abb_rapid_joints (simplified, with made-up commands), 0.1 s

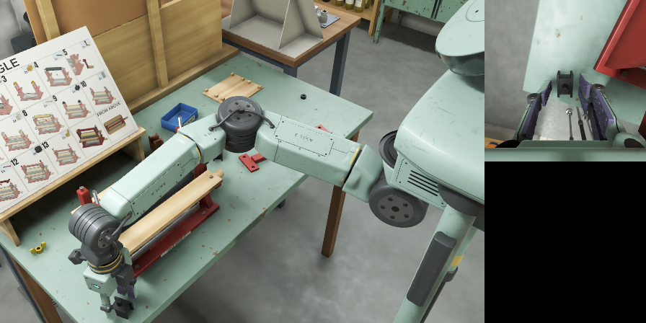R joints -13 101 -99 80 -78 83 71, 592 472 38, 1 0 -100, 34 -94 0, 48. Torso joints 618. Base. Camera 44 703 928, 48 -56 -67, -76 -65 0
MoveAbsJ [-12.8,100.8,-98.9,80.1,-78.1,83.2,71.4], v10, fine, tool0;
g_MoveTo 48.1;
Set_torso [618.1];
Set_base [0.0,0.0,0.0];

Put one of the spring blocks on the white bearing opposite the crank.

MoveAbsJ [-12.8,100.6,-99.1,80.2,-78.3,82.8,71.5], v30, fine, tool0;
